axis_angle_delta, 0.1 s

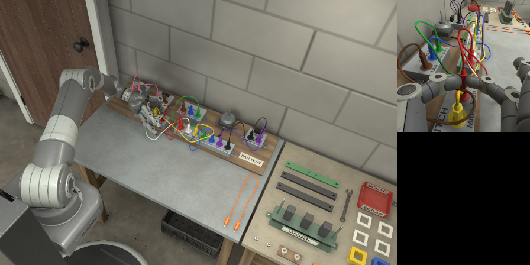R 720 29 83, 17 -92 -34, -98 -18 0, 4, tips 0 -15 159, 30 94 177, 0 12 162, -30 94 177. Base. Camera -219 -559 1289, 59 25 -77, 46 -89 6

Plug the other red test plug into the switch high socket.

position: -0.2 0.7 -0.2; rotation: 0.77 0.55 0.33 0.2; gripper: 0.0; thumb: 0.0 1.1 -0.7; index: 0.0 0.0 0.0; middle: 0.0 -1.8 -1.1; ring: 0.0 0.0 0.0
